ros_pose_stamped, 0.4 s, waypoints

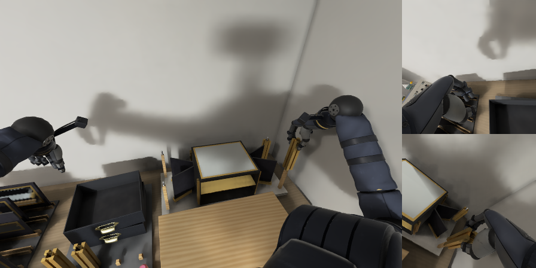R 264 -686 270, -2 -2 -100, 85 -53 0, 22, tips 15 27 125, 23 64 125, 6 64 126, -10 43 56, -22 42 51. L 732 -14 270, 5 2 -100, -99 -10 -6, 17, tips 15 -31 125, 24 -63 126, 6 -63 126, -10 -40 66, -22 -39 59. Base. Head -43 35. Camera 115 -61 689, 60 -56 -57, -68 -73 0
right_pose: {position: {x: 0.2639, y: -0.6856, z: 0.2701}, orientation: {x: 0.873, y: 0.487, z: -0.013, w: 0.004}}
right_gripper: {position: 0.0219}
right_thumb: {thumb_x: 0.0147, thumb_y: 0.0267, thumb_z: 0.1245}
right_index: {index_x: 0.0234, index_y: 0.0636, index_z: 0.1252}
right_middle: {middle_x: 0.0062, middle_y: 0.0636, middle_z: 0.1259}
right_ring: {ring_x: -0.0101, ring_y: 0.0432, ring_z: 0.0557}
right_little: {little_x: -0.0221, little_y: 0.0415, little_z: 0.0507}
left_pose: {position: {x: 0.7316, y: -0.0141, z: 0.2697}, orientation: {x: -0.742, y: 0.669, z: -0.014, w: 0.026}}
left_gripper: {position: 0.0171}
left_thumb: {thumb_x: 0.0150, thumb_y: -0.0311, thumb_z: 0.1245}
left_index: {index_x: 0.0241, index_y: -0.0631, index_z: 0.1257}
left_middle: {middle_x: 0.0059, middle_y: -0.0632, middle_z: 0.1259}
left_ring: {ring_x: -0.0099, ring_y: -0.0398, ring_z: 0.0660}
left_little: {little_x: -0.0217, little_y: -0.0386, little_z: 0.0595}
base: {forward: 0.0000, left: 0.0000, turn_left: 0.000}
head: {pan: -0.751, tilt: 0.610}

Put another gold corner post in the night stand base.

right_pose: {position: {x: 0.2638, y: -0.6856, z: 0.2019}, orientation: {x: 0.873, y: 0.487, z: -0.012, w: 0.004}}
right_gripper: {position: 0.0069}
right_thumb: {thumb_x: 0.0176, thumb_y: 0.0487, thumb_z: 0.1175}
right_index: {index_x: 0.0219, index_y: 0.0540, index_z: 0.1223}
right_middle: {middle_x: 0.0057, middle_y: 0.0519, middle_z: 0.1213}
right_ring: {ring_x: -0.0103, ring_y: 0.0435, ring_z: 0.0556}
right_little: {little_x: -0.0217, little_y: 0.0415, little_z: 0.0506}
left_pose: {position: {x: 0.7317, y: -0.0137, z: 0.2696}, orientation: {x: -0.742, y: 0.669, z: -0.014, w: 0.025}}
left_gripper: {position: 0.0168}
left_index: {index_x: 0.0241, index_y: -0.0632, index_z: 0.1257}
left_middle: {middle_x: 0.0059, middle_y: -0.0636, middle_z: 0.1259}
left_ring: {ring_x: -0.0099, ring_y: -0.0397, ring_z: 0.0659}
left_little: {little_x: -0.0215, little_y: -0.0386, little_z: 0.0596}
